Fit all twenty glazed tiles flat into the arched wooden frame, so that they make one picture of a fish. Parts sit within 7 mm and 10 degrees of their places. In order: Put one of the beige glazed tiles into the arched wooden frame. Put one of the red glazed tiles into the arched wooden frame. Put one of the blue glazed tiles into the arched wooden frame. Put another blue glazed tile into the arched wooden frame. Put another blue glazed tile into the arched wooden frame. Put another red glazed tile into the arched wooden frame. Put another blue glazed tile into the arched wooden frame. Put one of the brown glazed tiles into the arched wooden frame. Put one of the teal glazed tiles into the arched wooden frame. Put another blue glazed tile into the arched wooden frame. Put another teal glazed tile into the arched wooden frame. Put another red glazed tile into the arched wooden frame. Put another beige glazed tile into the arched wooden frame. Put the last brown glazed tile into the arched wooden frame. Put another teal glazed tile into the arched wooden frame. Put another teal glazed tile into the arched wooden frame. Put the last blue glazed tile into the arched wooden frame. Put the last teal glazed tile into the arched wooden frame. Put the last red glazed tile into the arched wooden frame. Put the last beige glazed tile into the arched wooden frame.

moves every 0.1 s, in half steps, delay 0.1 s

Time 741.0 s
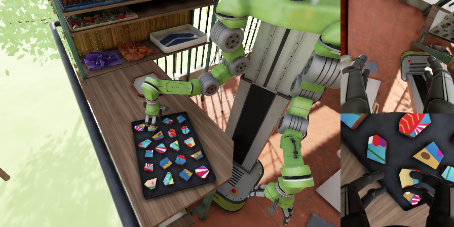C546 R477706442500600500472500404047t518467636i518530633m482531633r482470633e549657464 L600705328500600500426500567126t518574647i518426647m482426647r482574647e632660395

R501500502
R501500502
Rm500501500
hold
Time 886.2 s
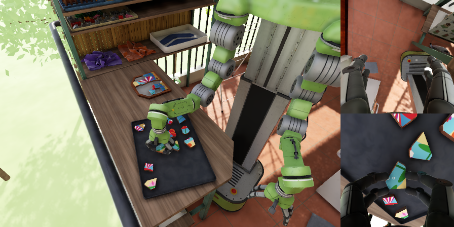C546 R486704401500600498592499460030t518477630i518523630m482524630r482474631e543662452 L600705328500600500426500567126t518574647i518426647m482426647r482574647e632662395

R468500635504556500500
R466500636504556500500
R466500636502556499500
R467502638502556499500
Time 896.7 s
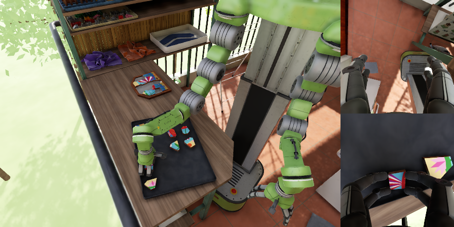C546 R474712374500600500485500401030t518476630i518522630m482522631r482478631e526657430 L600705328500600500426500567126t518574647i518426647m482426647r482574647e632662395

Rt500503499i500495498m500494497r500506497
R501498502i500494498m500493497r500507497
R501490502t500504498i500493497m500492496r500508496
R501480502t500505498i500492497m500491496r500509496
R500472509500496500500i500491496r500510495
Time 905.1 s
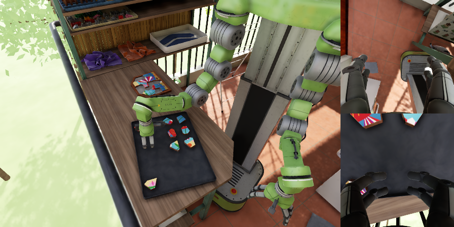C546 R472705404500600501510501400039t519472630i518528631m482528631r482472631e533662447 L600705328500600500426500567126t518574647i518426647m482426647r482574647e632663395

R514496369496554502500
R514496374498554501500
R513498379498552501500
R511500389498548501500
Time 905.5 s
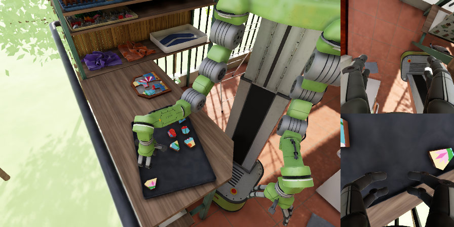C546 R475705377500600501471501404039t519472630i518528631m482528631r482472631e528656432 L600705328500600500426500567126t518574647i518426647m482426647r482574647e632663395

R511502407496540502500
R507504425496532500500
R504506446496524500500
R502506465498516501500
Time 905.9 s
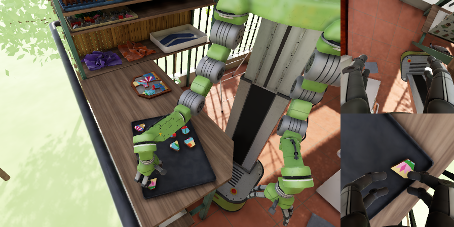C546 R478706357500600501444501417039t519472630i518528631m482528631r482472631e525647418 L600705328500600500426500567126t518574647i518426647m482426647r482574647e632663395

R502506481498508501500
R500502491498504501500
hold
hold
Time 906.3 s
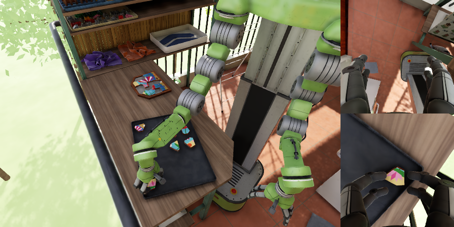C546 R478707352500600500438500422039t519472630i518528631m482528631r482472631e524643414 L600705328500600500426500567126t518574647i518426647m482426647r482574647e632663395

hold
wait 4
R500498504
hold
hold
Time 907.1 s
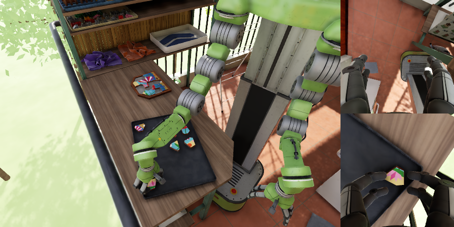C546 R478707352499600500438500422039t519472630i518528631m482528631r482472631e524643415 L600705328500600500426500567126t518574647i518426647m482426647r482574647e632663395

hold
R502506504
R503512505
R504518504499500498500
R504518503
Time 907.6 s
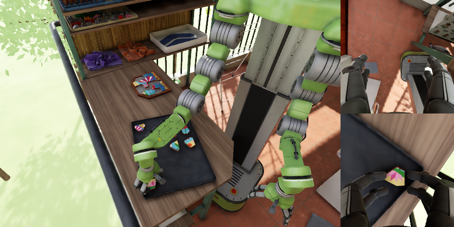C546 R478709352500600500438500422039t519472630i518528631m482528631r482472631e524644415 L600705328500600500426500567126t518574647i518426647m482426647r482574647e632663395

R501516502
R502512504t500503500i500497500m500497500r500503500
Rt500505500i500495500m500495500r500505500
Ri500495500m500495500r500505500
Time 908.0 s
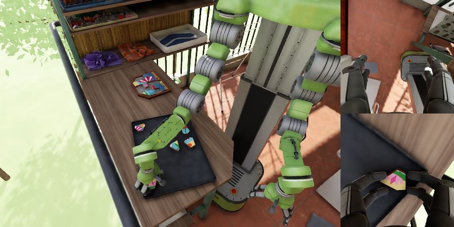C546 R478712352500600499438500422036t519474630i518526631m482527630r482474631e524644415 L600705328500600500426500567126t518574647i518426647m482426647r482574647e632663395

Ri500495500m500495500r500505500
Rt500497500i500500501m500501500r500505500
Ri500501500m500501500r500505500
Rt500499500i500499500m500499500r500501500
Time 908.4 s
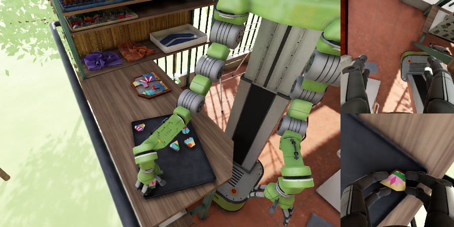C546 R478712352500600500438500422031t519476631i518523631m482524631r482479631e524644415 L600705328500600500426500567126t518574647i518426647m482426647r482574647e632663395

R501500502t500504499i500493497m500494498r500505497
Rm500493498
Rt500505499i500493498m500493498r500506497
R501498502i500493498r500507497
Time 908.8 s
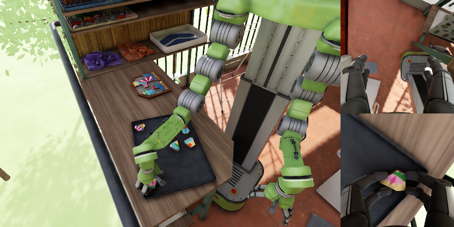C546 R478712352500600500438500422031t519475631i518522630m482523630r482480631e524644415 L600705328500600500426500567126t518574647i518426647m482426647r482574647e632663395

R501488502t500506498i500492498m500492498r500508497
R502480504i500491497m500492497r500509496
R500470509500498500500t499507497i500490496m500491496r500510495
R499468521500494500500i500489495m500490496r500511495
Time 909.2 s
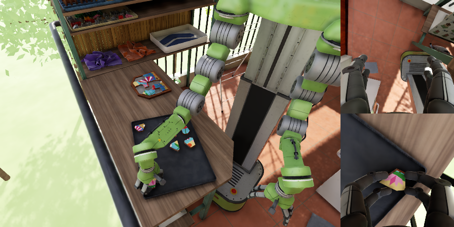C546 R478710353500600500438500422030t519476631i518522631m482523630r482480631e524644415 L600705328500600500426500567126t518574647i518426647m482426647r482574647e632663395

R492470547500486500500t499508496r500511494
R490478577500476500500i500488494m500488495r500512494
R484486605500468500500t500509495i500487493m500487494r500513493
R481492622502464499500
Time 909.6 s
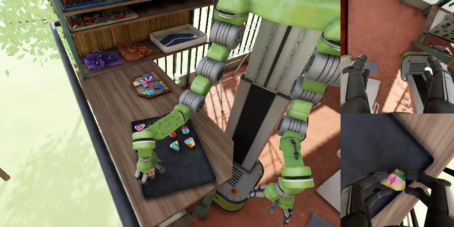C546 R476705366500600499450499413030t519475631i518522631m482523631r482480631e526652425 L600705328500600500426500567126t518574647i518426647m482426647r482574647e632663395

R481498631502460499500
R479500632502458499500
R479500632503458501500
R479500632503460501500
